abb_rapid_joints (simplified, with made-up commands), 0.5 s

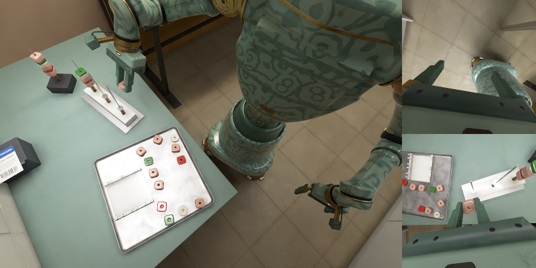R joints 3 57 26 137 105 -129 -99, 406 -417 928, 43 -6 -90, -17 -99 -1, 28. L joints -9 34 -4 124 71 -120 62, 305 323 674, 0 0 -100, 0 -100 0, 110. Torso joints 247. Base. Camera 606 -28 1413, -37 -19 -91, -54 84 5
T_ROB_R: MoveAbsJ [2.9,56.5,26.4,137.0,105.2,-129.0,-98.6], v10, fine, tool0;
T_ROB_R: g_MoveTo 27.6;
T_ROB_L: MoveAbsJ [-8.5,33.9,-3.7,124.5,71.2,-120.1,62.3], v10, fine, tool0;
T_ROB_L: g_MoveTo 110.0;
Set_torso [246.7];
Set_base [0.0,0.0,0.0];

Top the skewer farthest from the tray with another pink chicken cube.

T_ROB_R: MoveAbsJ [4.2,58.3,42.5,118.7,116.3,-134.8,-119.7], v300, fine, tool0;
T_ROB_R: g_MoveTo 22.2;
T_ROB_L: MoveAbsJ [-8.5,33.9,-3.8,124.4,71.1,-120.1,62.3], v10, fine, tool0;
